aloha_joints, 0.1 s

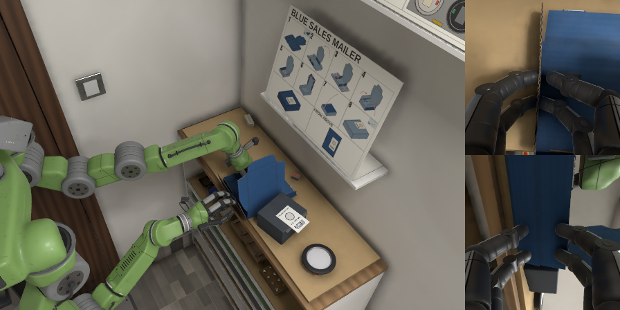R joints -17 -37 61 92 -18 -41 37, 608 -109 925, 99 1 -11, 11 0 99, 31, tips 19 -24 147, 18 23 147, -18 23 147, -18 -23 147. L joints -20 57 35 15 24 -105 142, 749 -1 901, 37 4 -93, 1 -100 -3, 5, tips 19 11 139, 18 -10 144, -18 -12 144, -18 1 141. Torso joints 545. Base. Camera 189 -841 2050, 35 59 -73, 86 -51 0
[-0.347, 0.993, 0.611, 0.265, 0.417, -1.835, 2.477, 0.04, 0.019, 0.011, 0.139, 0.018, -0.010, 0.144, -0.018, -0.012, 0.144, -0.018, 0.001, 0.141, -0.299, -0.650, 1.058, 1.603, -0.320, -0.717, 0.642, 0.25, 0.019, -0.024, 0.147, 0.018, 0.023, 0.147, -0.018, 0.023, 0.147, -0.018, -0.023, 0.147, 0.545, 0.000, 0.000, 0.000]

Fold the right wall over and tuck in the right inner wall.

[-0.349, 0.997, 0.607, 0.264, 0.419, -1.834, 2.472, 0.00, 0.019, 0.011, 0.139, 0.018, 0.004, 0.138, -0.018, -0.002, 0.139, -0.018, -0.012, 0.134, -0.329, -0.569, 1.045, 1.553, -0.396, -0.763, 0.729, 0.25, 0.019, -0.024, 0.147, 0.018, 0.023, 0.147, -0.018, 0.023, 0.147, -0.018, -0.023, 0.146, 0.545, 0.000, 0.000, 0.000]
